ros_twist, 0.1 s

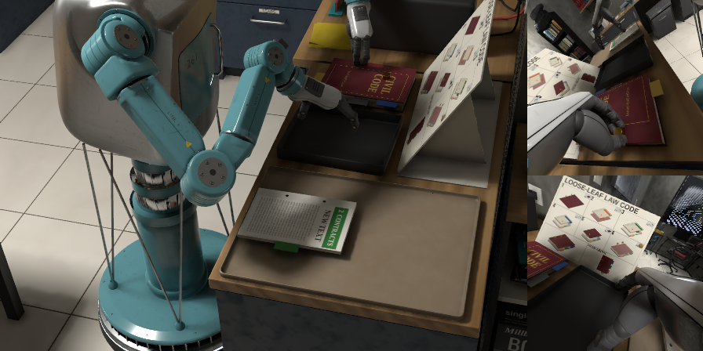R 443 -20 104, 1 33 -94, 100 -3 0, 96, tips 15 -12 123, 21 106 124, 4 106 125. L 433 332 45, -1 1 -100, -49 87 1, 10, tips 16 -35 124, 24 -58 125, 7 -61 125. Base. Camera 806 -1446 1143, -27 73 -63, 95 30 -5

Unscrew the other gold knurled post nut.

right_twist: {linear: {x: 0.000, y: 0.000, z: 0.000}, angular: {x: 0.00, y: 0.00, z: 0.00}}
right_gripper: {position: 0.096}
right_thumb: {thumb_x: 0.000, thumb_y: 0.000, thumb_z: 0.000}
right_index: {index_x: 0.000, index_y: 0.000, index_z: 0.000}
right_middle: {middle_x: 0.000, middle_y: 0.000, middle_z: 0.000}
left_twist: {linear: {x: -0.004, y: -0.003, z: 0.011}, angular: {x: 0.02, y: -0.05, z: 0.50}}
left_gripper: {position: 0.000}
left_thumb: {thumb_x: 0.000, thumb_y: 0.000, thumb_z: 0.000}
left_index: {index_x: 0.000, index_y: 0.000, index_z: 0.000}
left_middle: {middle_x: -0.007, middle_y: 0.012, middle_z: -0.001}
cmd_vel: {linear: {x: 0.000, y: 0.000}, angular: {z: 0.00}}
